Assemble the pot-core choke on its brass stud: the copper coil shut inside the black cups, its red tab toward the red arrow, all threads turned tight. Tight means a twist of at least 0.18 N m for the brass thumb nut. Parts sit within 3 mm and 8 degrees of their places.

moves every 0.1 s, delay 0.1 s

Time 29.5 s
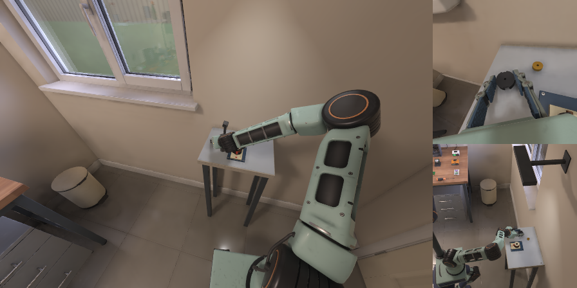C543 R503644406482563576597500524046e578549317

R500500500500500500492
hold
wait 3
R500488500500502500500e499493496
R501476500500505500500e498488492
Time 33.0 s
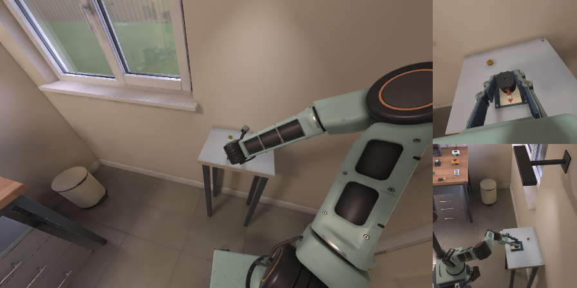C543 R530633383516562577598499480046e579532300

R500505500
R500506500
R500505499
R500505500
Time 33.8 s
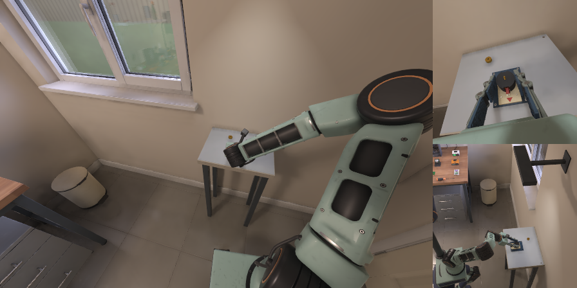C543 R530637383516562577598499480046e579535303

hold
hold
hold
hold
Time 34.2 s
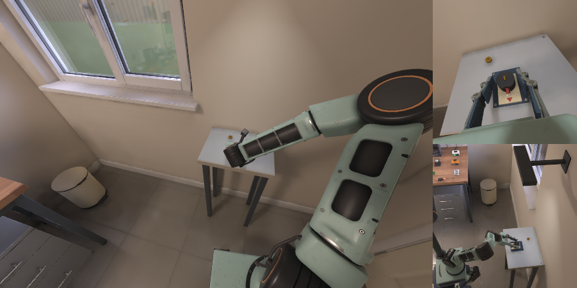C543 R530637383516562577598499480059e579535303

hold
R499491496500499500511
R497483495499497500500
R495482508498493501500
R493489525497490501500e503495490
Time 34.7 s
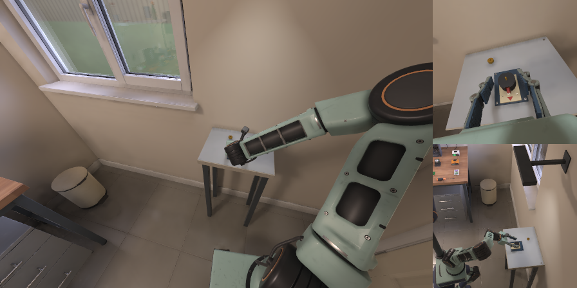C543 R529632382513563576599499483070e579532300

R493499538496489501500
R493506543497489500500
R493509545497490500500
R493509542497490500500
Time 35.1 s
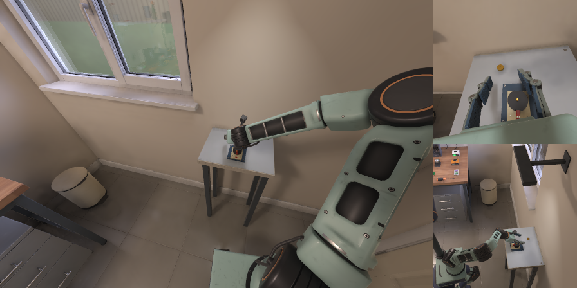C543 R526632399501567574600499499070e581534300

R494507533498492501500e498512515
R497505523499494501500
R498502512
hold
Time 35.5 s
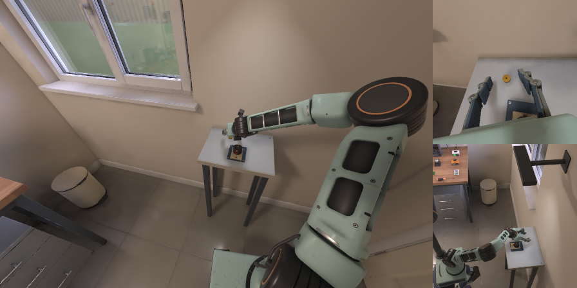C543 R524635411493569572600500509070e581539307

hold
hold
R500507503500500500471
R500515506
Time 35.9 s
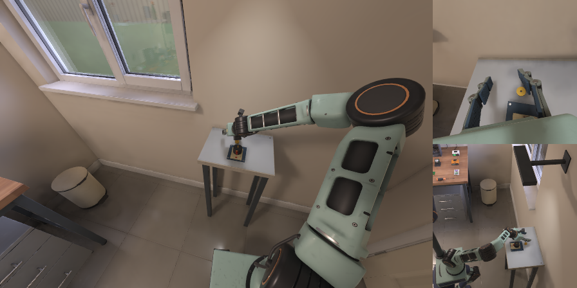C543 R524635412493569572600500510070e581540308

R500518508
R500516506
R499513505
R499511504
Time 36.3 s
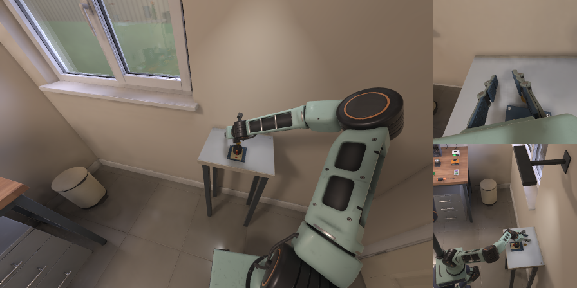C543 R523642415493569572600500510041e582546312

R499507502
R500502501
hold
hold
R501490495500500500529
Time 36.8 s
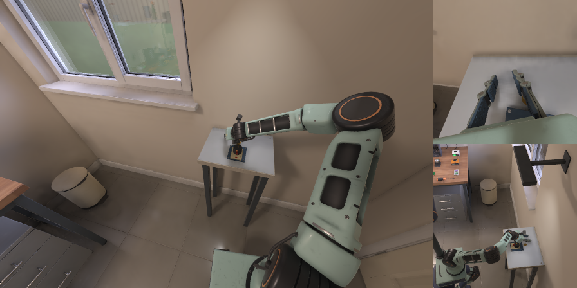C543 R523645416493569572600500510041e582549314

R501480490e496480486
R501476488
R501479490
R501488495
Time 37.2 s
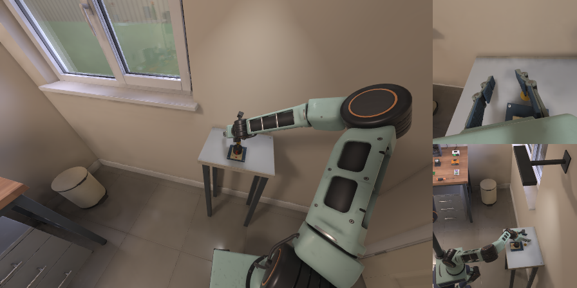C543 R523638412493569572600500510064e581542309

hold
hold
hold
R506500493500501500500
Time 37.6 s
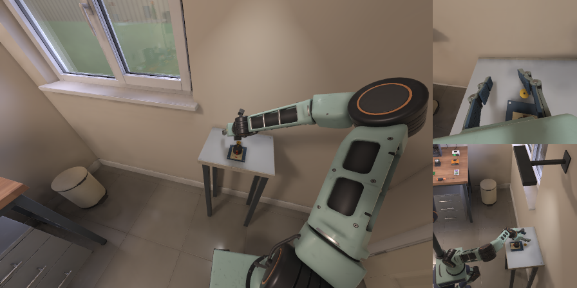C543 R524635411493569572600500510070e581539307

R512500485499502500500
R519499478499503500500
R521499476499504500500
R519499479499503500500
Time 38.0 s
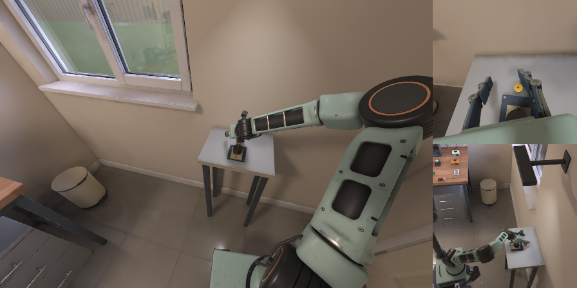C543 R528634405495570572600500507070e583537302

R513499485499502500500e500489487
R506500492e497493494
R502501497499501499500e498498498
R500501500e499500500
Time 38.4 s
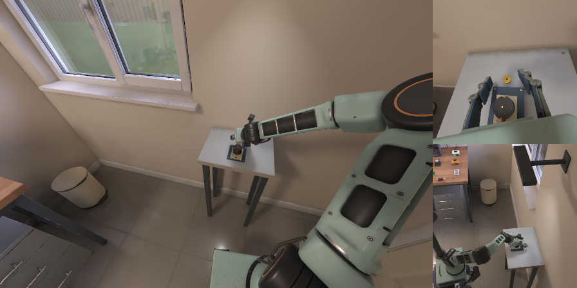C543 R534634399497570571600500504070e585533297

hold
hold
hold
R500508504500500500471
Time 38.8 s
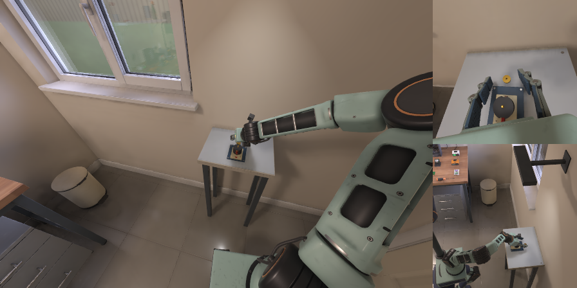C543 R534634399498571571600500503070e585533297

R500515508
R499519509
R500517508
R500515506
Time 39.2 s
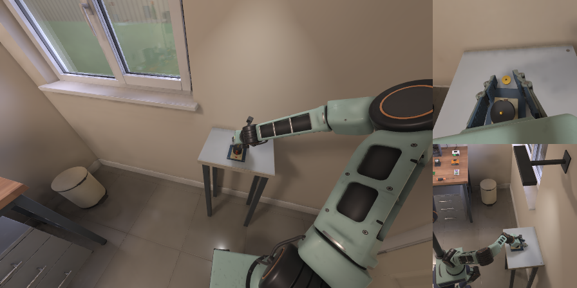C543 R534640402498571571600500503041e586538301

R500511504
R500506502
hold
hold
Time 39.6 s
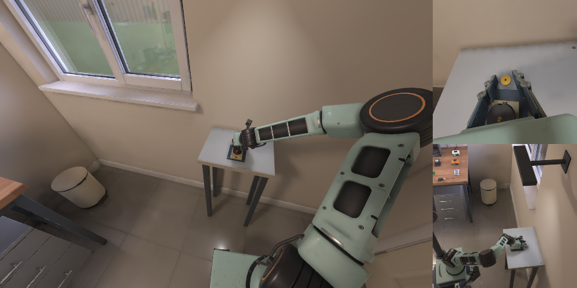C543 R534644403498571571600500503041e588543305

hold
R500500500500500500477
hold
hold
hold
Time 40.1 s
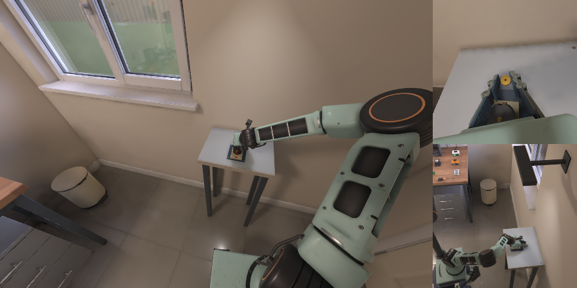C543 R534644403498571571600500503025e588543305

hold
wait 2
R500500500500500500490
hold
hold
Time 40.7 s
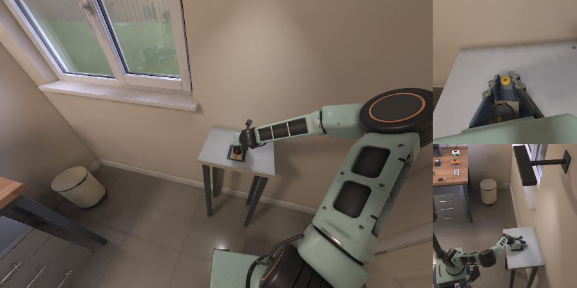C543 R534644403498571571600500503025e588543305

hold
hold
R500486500e494486492
R499471499e488475484
R498460494e484466475
